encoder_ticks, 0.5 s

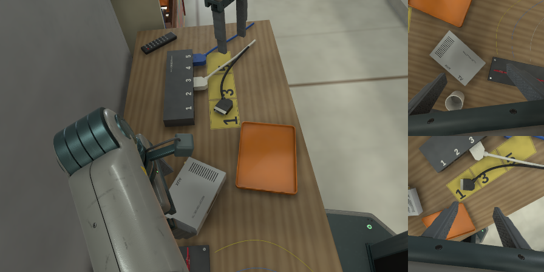R joints 128 57 -121 93 -67 92 -116, 581 -428 257, -6 4 -100, -55 -84 0, 74. L joints 102 13 -94 68 -67 93 -94, 663 11 214, -18 -11 -98, -49 87 -1, 128. Torso joints 683. Camera 552 171 712, 13 -53 -84, -99 -12 -7
3503,2691,667,3102,1290,3098,729,74,3210,2190,978,2825,1289,3111,974,128,683

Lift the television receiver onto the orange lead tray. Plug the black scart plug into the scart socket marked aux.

3429,2723,650,3128,1292,2972,1169,74,3095,2246,980,2825,1324,2929,1260,128,683
